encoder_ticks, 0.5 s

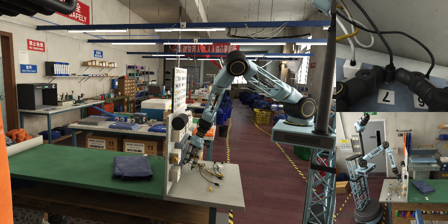R joints -46 57 -36 117 -65 -32 -22, 688 214 133, 34 20 -92, -51 86 0, 13, tips 0 -23 176, 30 94 176, 0 13 177, -30 95 177. Torso joints 709. Base. Camera 7 1655 702, 50 -85 -15, -86 -51 3
1520,2693,1641,3383,1312,1682,1799,13,0,-23,176,30,94,176,0,13,177,-30,95,177,709,0,0,2048

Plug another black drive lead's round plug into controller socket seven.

1521,2693,1643,3381,1310,1680,1799,20,0,-26,175,30,94,176,0,18,176,-30,95,176,709,0,0,2048
